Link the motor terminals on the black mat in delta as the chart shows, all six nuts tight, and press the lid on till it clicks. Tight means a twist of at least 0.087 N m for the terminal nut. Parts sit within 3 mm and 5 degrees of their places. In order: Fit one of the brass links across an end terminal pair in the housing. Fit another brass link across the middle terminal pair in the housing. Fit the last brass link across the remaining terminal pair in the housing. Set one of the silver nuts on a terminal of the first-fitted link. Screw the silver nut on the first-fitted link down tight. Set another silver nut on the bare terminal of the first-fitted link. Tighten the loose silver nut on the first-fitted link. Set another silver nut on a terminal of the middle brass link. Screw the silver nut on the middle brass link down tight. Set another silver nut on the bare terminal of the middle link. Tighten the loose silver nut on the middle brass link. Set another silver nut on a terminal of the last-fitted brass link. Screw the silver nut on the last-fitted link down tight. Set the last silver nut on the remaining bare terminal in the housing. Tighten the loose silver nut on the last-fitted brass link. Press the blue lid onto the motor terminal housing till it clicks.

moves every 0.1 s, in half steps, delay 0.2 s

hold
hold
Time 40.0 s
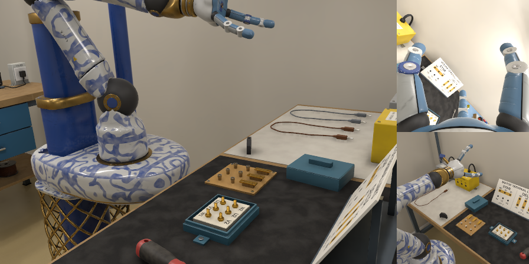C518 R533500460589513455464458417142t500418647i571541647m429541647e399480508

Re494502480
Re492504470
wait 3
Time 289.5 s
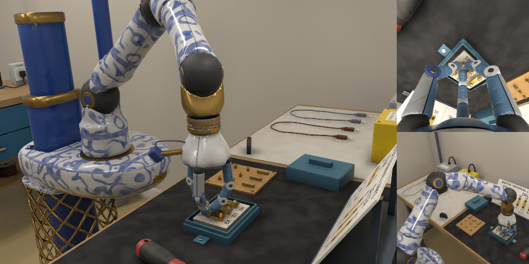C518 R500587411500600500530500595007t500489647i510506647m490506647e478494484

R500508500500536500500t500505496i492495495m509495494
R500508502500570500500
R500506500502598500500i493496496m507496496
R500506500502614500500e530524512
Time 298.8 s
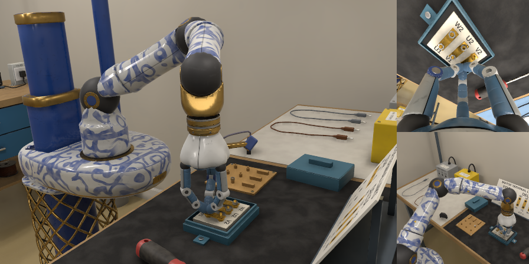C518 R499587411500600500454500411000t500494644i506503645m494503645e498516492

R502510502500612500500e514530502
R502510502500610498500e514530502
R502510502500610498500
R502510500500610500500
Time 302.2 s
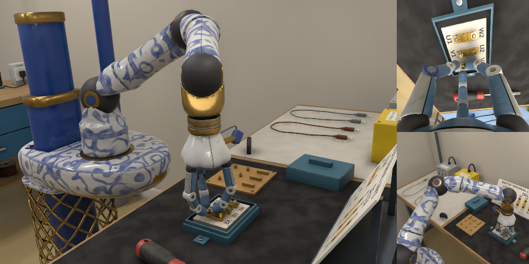C518 R500588411500600500544500410014t500485647i513508647m487507647e493508491

R500498500500390500500e480478492
R500500500500390500500
R500500500500388502500
R500498500500390502500e476478490
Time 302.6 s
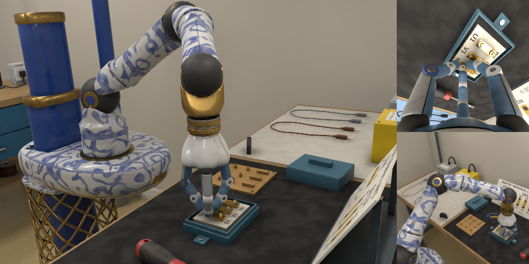C518 R500588411500600500595500469014t500485647i513508647m487507647e488502489

R500498500500390500500
R500500500500390500500e476480490
R498500500500388500500
R500500500500396500500
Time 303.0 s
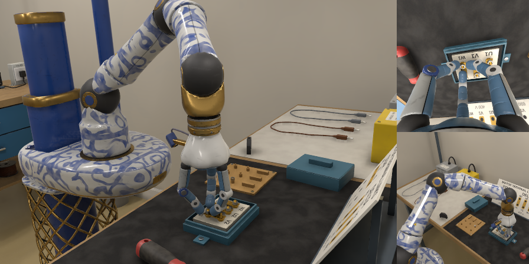C518 R500588411500600500593500538014t500485647i513508647m487507647e484499487

R500500500500434500500e488492494
hold
hold
hold
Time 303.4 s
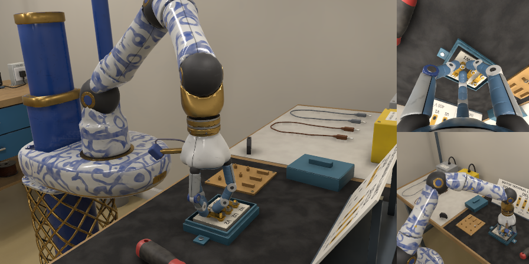C518 R500588411500600500547500588014t500485647i513508647m487507647e480496485

R500498498500506500500t500503500i498498500m502499500
R500498498500510500500t500505500i496497500m504498500
R500498500500508500500t500505500m504498500
R500500500t500505500i495497500m505498500
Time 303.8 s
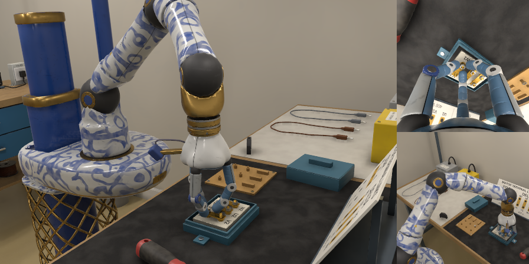C518 R500588411500600500548500588013t500486647i513508647m487507647e480496485

R500502500t500505500i495498500m505497500
R500504500500504500500t500501500i499500500m505497500
R500506500500516500500t500503498i496497497m504497497
R500510500500534500500t500506496i492495494m507496494
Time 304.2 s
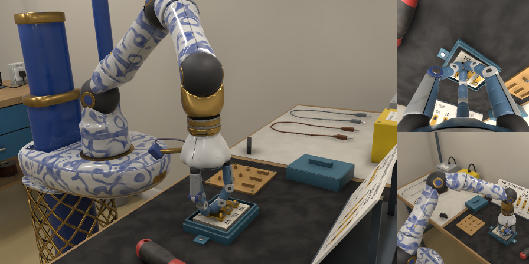C518 R499587411500600500551500586003t500491647i509505648m491505648e480496485

R500510500500566500500i492496495m506496495
R500508502500594500500i493497497e526520512
R500508500500608500500i493497497m505496497e532526514
R500508500500610500500t500503498i492497496m507496496e530526512
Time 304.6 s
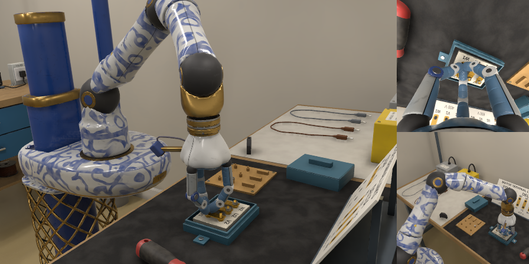C518 R500588411500600500577500564000t500494645i507503645m494504645e483498486

R500510500500612500500t500504498i491496495m508496496e528526510
R500510500500612500500t500505498m509496495e526526508
R500508500502612500500e526528508
R500510500502612500500e526530508
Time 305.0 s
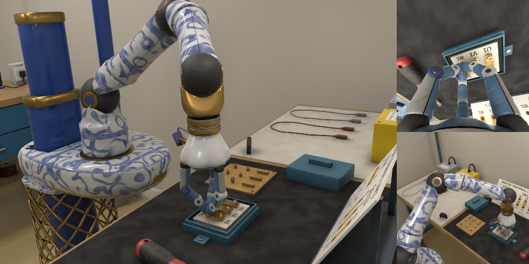C518 R500588411500600500600500500000t500495644i507503645m493503645e487501488

R500510500500612500500e526530508
R500510500500612500500e524530508
R500510500500612500500e522532506
R500510500500610500500e522532506
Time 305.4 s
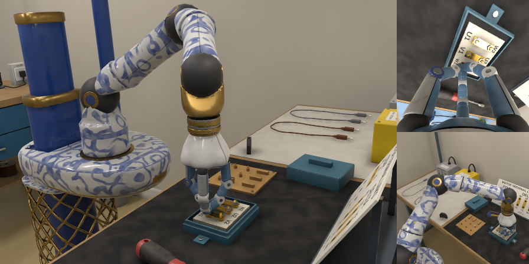C518 R499588411500600500570500429000t500495645i506503645m493503645e492506490

R500510500500612500500e520530504
R500510500500612500500e520530504
R500510500500612500500e518532504
R500510500500612500500e518532504
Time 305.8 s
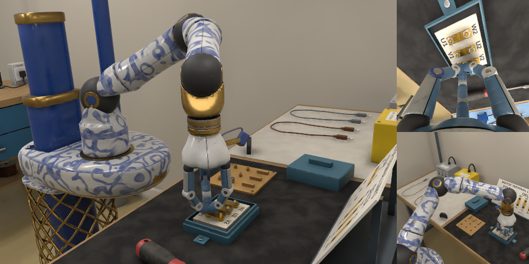C518 R499588411500600500488500401000t500496645i506503645m493503645e497513492

R500510500500612500500e516530502
R500510500500606500500e514528502
R500510500500568500500e510520502
R500510500500526500500
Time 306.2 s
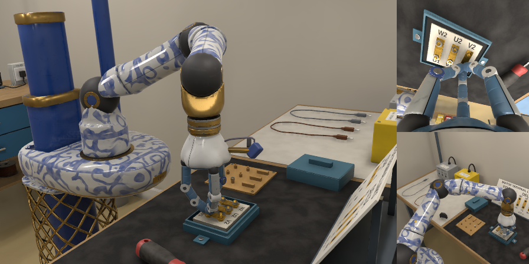C518 R500588411500600500421500439000t500496645i506503645m493503645e500519492

hold
hold
R500514500t500507496i488493493m512494493
R500516500502502500500t500515490i478488483m522488483
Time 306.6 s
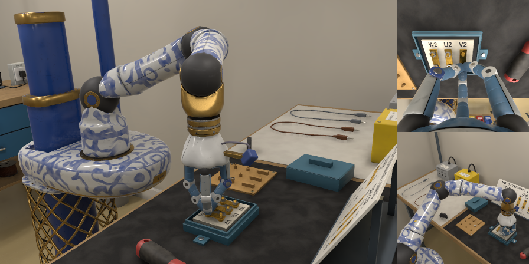C518 R499588411500600500410500456000t500496645i506503645m493503645e500519492

R500520500502504500500t500519486i474485477m527485477
R500522502500510500500t500520486i473484477
R502522502500520502500i472484476m528485476
R502522500502532502500t500521485i471484475m529484475
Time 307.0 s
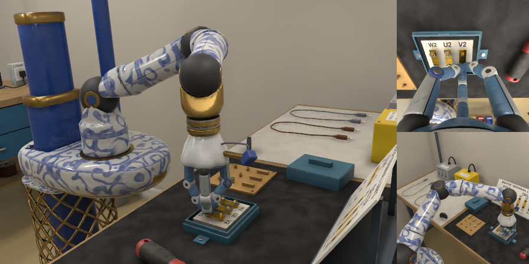C518 R499588411501600499409500459000t500495644i506503645m493503645e500519492

R502522500502536500500t500522484i471483473m530484474
R500522500502538500500i470483473m530484473
R502522500502538500500e508520502
R502522502500538500500e510524502
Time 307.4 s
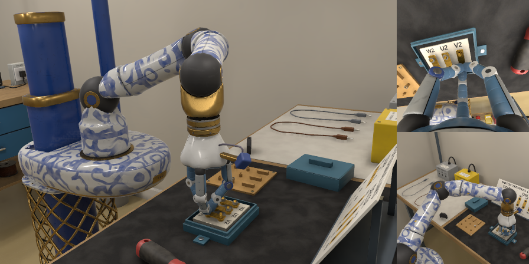C518 R499588411500600500402500482000t500495644i506503645m493503645e500520492

R502522502500538500500
R502522500502538502500
R502522500502538502500
R502522500502538500500
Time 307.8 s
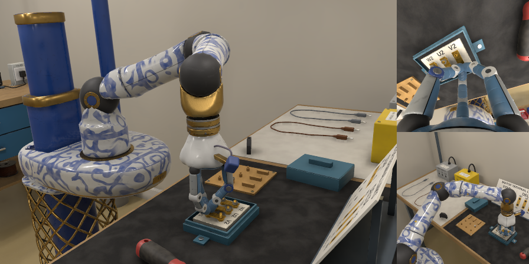C518 R499588411500600499400500509000t500495644i506503645m493503645e501523492

R502522502502538500500
R502522502502538500500
R502522502500538500500e510522502
R502522500500538500500
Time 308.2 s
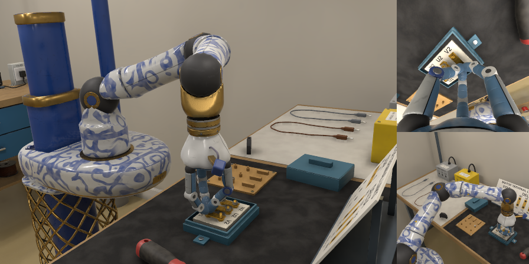C518 R499588411500600500406500535000t500495644i506503645m493503645e502524492

R502522500502538500500
R502522500502538500500
R502522500502538500500
R502522500502538502500
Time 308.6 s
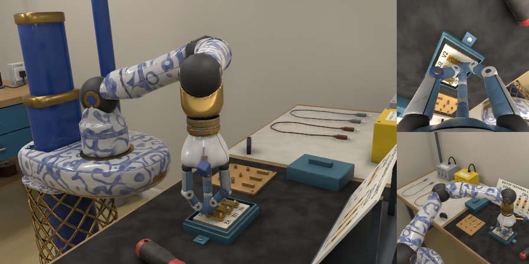C518 R499588411501600499419501559000t500495644i506503645m493503645e502525492

R502522500502538502500e508524502
R502522500500540500500
R502522500500540500500
R502522500502536500500
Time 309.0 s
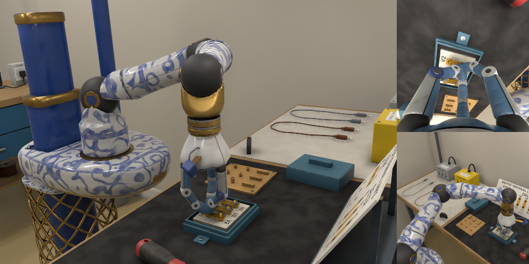C518 R499588411500600499437501578000t500495644i506503645m494503645e503527492

R502522500502524500500
hold
hold
R502516500
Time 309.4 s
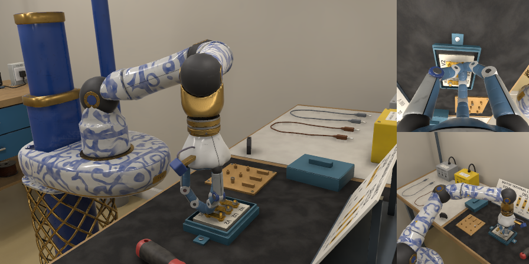C518 R499588411500600499451501587000t500495644i507503645m493503645e503528492

R502508500t500515489i477488482m522488482
R502502500t500501498i493497495m507497495
R500498500t500491502i505504501m495504501
Rt500489503i507505502m492505502
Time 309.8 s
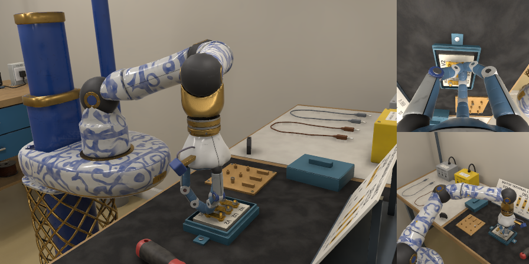C518 R499588411500600500451500587000t500495644i507503645m494503645e503527492

Rt500488503i508506502m491505503
Rt500495501i505503501m495503501
Rt500499500i501501500m499501500
Rt500502500
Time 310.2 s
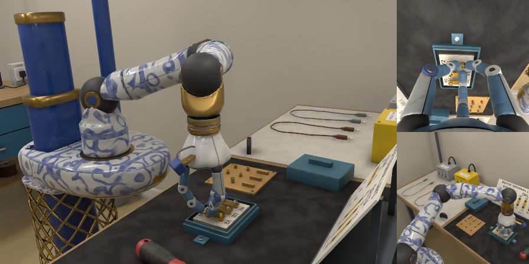C518 R499587411500600500452500588015t500483647i513508646m487508647e503527492

hold
R500498500t500499500i502501500m499501500
R500490500
R500482502500496500500
R504478508500472500500m499500500e498488506
R506480518500444500500e500486518
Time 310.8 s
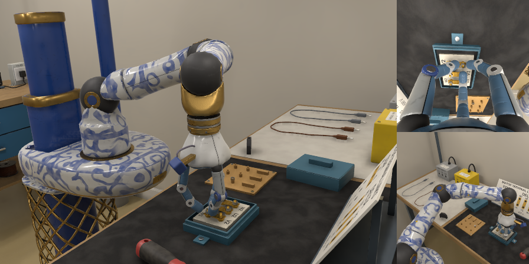C518 R499586411500600500452500588018t500483647i515509646m486509646e503526492

R512488532500420500500e502480532
R516494546500406500500e502474546
R517498554500398502500e501474554
R519500558500396502500e497470556
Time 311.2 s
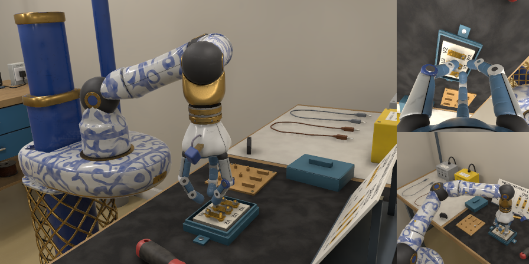C518 R501583416501600500419501559019t500483647i515509646m485509646e503522499

R519502558500396500500e493468554
R519500556502396500500e489468552
R519500556502394502500e487468552
R519500558500396502500e483466550
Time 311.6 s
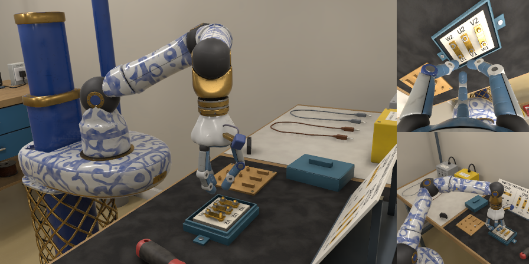C518 R505583428500600500401500488019t500483647i515509646m485509646e502515511

R519500558500396500500e479464550
R519500558500396500500e476462546
R519500556502396500500e474462542
R519500556502394500500e470462538
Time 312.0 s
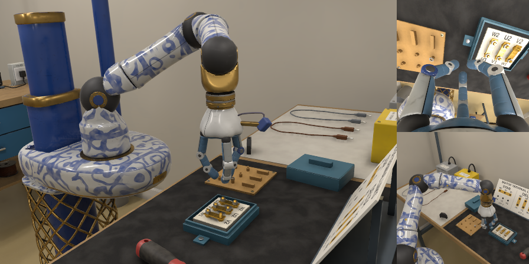C518 R509583440500600499436500423019t500483647i515509646m485509646e498508521

R519500554500396500500e468462532
R518504548500400500500e470464526
R514512534500416502500e478474512
R508522520500438502500e488486502
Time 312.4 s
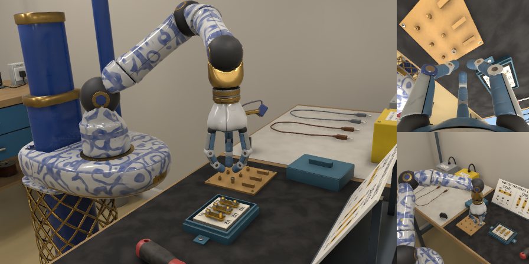C518 R513583452501600500506500400019t500483647i515509646m485509646e491500529

R504522510500466500500e496496498
R500516504e502502498
R498508500502498500500
hold
